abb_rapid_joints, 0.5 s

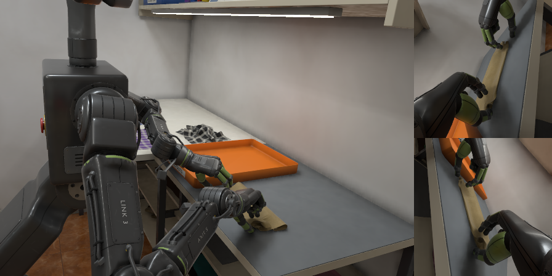R joints -9 47 -15 132 27 -38 -11, 421 -191 826, 57 0 -82, 56 73 39, 35, tips 15 21 125, 23 71 126, 6 72 125, -10 40 66, -21 39 59. L joints 61 34 -101 127 -11 -70 61, 421 6 827, 57 1 -82, -59 70 -40, 30, tips 15 -24 124, 24 -69 125, 7 -69 125, -10 -40 66, -21 -39 59. Torso joints 370. Base. Camera -67 -891 1318, 41 86 -30, 91 -41 7
T_ROB_R: MoveAbsJ [-9.0,47.2,-14.6,131.7,27.3,-37.5,-11.1], vmax, fine, tool0;
T_ROB_R: g_MoveTo 35.4;
T_ROB_R: Set_thumb [15.4,21.2,124.5];
T_ROB_R: Set_index [23.2,71.4,125.6];
T_ROB_R: Set_middle [6.5,71.7,125.3];
T_ROB_R: Set_ring [-9.8,39.9,65.7];
T_ROB_R: Set_little [-21.4,39.3,59.3];
T_ROB_L: MoveAbsJ [61.4,33.7,-100.9,127.2,-11.2,-70.0,60.6], vmax, fine, tool0;
T_ROB_L: g_MoveTo 30.4;
T_ROB_L: Set_thumb [15.2,-23.8,124.5];
T_ROB_L: Set_index [23.6,-69.1,125.1];
T_ROB_L: Set_middle [6.6,-69.3,124.9];
T_ROB_L: Set_ring [-9.8,-40.0,66.0];
T_ROB_L: Set_little [-21.5,-38.9,59.4];
Set_torso [370.0];
Set_base [0.0,0.0,0.0];

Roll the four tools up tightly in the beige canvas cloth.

T_ROB_R: MoveAbsJ [-9.3,50.3,-12.3,134.6,30.8,-41.1,-8.6], vmax, fine, tool0;
T_ROB_R: g_MoveTo 34.8;
T_ROB_R: Set_thumb [15.4,21.3,124.5];
T_ROB_R: Set_index [23.2,71.3,125.7];
T_ROB_R: Set_middle [6.6,72.5,125.0];
T_ROB_R: Set_ring [-9.8,39.8,65.7];
T_ROB_R: Set_little [-20.8,39.4,58.9];
T_ROB_L: MoveAbsJ [63.0,35.5,-99.7,131.0,-6.0,-71.3,59.4], vmax, fine, tool0;
T_ROB_L: g_MoveTo 30.3;
T_ROB_L: Set_thumb [15.2,-23.4,124.2];
T_ROB_L: Set_index [23.8,-70.1,125.3];
T_ROB_L: Set_ring [-9.9,-40.0,66.1];
T_ROB_L: Set_little [-21.3,-38.9,59.5];
Set_base [-0.2,0.2,0.0];
